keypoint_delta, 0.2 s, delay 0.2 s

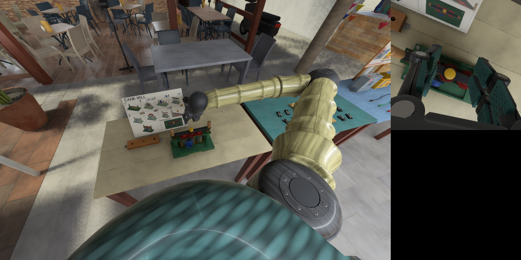R -30 570 552, -19 88 44, 92 0 39, 52. Base. Head -33 51. Camera 842, 0 78 63, 100 0 0

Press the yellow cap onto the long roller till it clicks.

R485465534519523442527523446 B500500500
